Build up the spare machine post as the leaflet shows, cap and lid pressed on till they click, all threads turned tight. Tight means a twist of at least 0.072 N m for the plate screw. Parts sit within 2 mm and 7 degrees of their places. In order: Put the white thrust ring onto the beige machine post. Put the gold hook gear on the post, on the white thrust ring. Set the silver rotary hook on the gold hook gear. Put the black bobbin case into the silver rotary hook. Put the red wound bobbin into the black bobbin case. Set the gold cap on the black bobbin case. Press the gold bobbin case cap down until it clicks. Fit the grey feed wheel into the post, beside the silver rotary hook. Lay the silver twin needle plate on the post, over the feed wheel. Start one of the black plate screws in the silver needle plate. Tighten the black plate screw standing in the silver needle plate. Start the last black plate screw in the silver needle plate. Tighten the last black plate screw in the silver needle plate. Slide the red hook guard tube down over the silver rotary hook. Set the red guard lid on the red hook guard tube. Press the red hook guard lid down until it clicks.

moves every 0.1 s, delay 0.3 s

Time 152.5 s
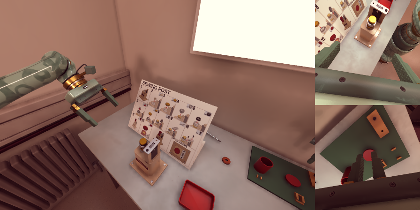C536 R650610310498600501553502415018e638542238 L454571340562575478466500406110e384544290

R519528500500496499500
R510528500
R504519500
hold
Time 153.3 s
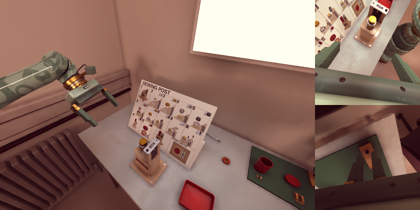C536 R662623310499600501565501424018e636543246 L454571340562575478466500406110e384544290

R500512500
R500513500
R500510500
R500506500
hold
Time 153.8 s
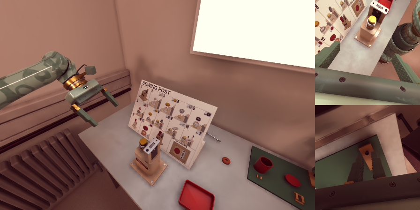C536 R662626310499600501565501424018e636544247 L454571340562575478466500406110e384544290

hold
R500499500500500500482
hold
hold
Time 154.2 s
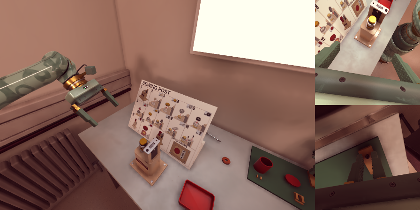C536 R662629310499600501565501424018e636545248 L454571340562575478466500406110e384544290

hold
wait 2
R500483499
R498466500
R490455500
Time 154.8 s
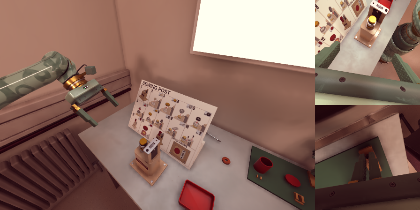C536 R662629310499600501565501424008e636545248 L454571340562575478466500406110e384544290

R481454501500499500500
R470462503500495500500
R461473503499490500500
R452482504499488501500
